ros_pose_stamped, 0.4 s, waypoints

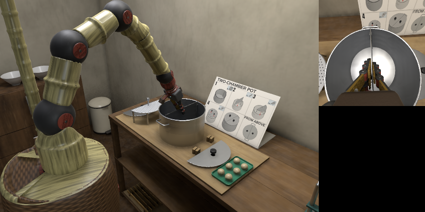R 683 303 165, 43 12 -89, 25 -97 -1, 2. Base. Camera 51 -800 860, 36 81 -46, 91 -42 -3
pose: {position: {x: 0.6826, y: 0.3027, z: 0.1652}, orientation: {x: -0.966, y: -0.119, z: -0.229, w: 0.036}}
gripper: {position: 0.0017}
base: {forward: 0.0000, left: 0.0000, turn_left: 0.000}

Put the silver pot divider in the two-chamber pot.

pose: {position: {x: 0.6819, y: 0.3022, z: 0.1604}, orientation: {x: -0.966, y: -0.118, z: -0.228, w: 0.035}}
gripper: {position: 0.0000}
base: {forward: -0.0001, left: 0.0000, turn_left: 0.000}
